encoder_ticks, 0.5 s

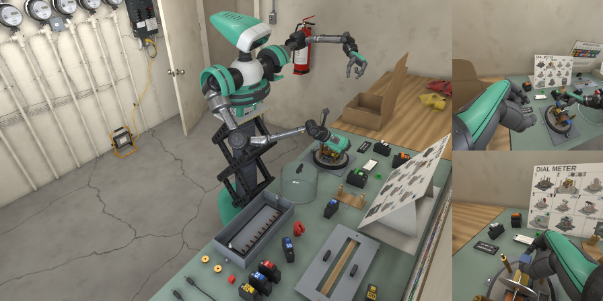R joints 47 13 -49 83 42 -52 51, 560 108 104, -9 61 -78, 99 16 1, 7, tips 17 32 125, 15 62 125, 7 45 65, -10 42 57, -21 41 52. L joints 69 110 -56 113 132 -49 22, 417 371 344, 12 -70 -70, -98 -18 1, 15, tips 15 -26 125, 15 -68 126, 6 -43 74, -10 -40 66, -21 -39 59. Torso joints 311. Base. Camera 1108 -993 912, -66 49 -57, 64 76 -9
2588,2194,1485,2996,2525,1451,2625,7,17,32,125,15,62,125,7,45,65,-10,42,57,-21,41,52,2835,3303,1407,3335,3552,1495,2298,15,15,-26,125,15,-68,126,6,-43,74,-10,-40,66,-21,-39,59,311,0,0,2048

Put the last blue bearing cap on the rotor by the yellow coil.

2588,2193,1485,2996,2525,1451,2625,11,17,29,125,15,65,126,7,45,65,-10,42,57,-21,42,52,2835,3303,1407,3335,3552,1495,2298,15,15,-25,124,16,-68,126,7,-43,73,-10,-41,66,-21,-39,59,311,0,0,2048
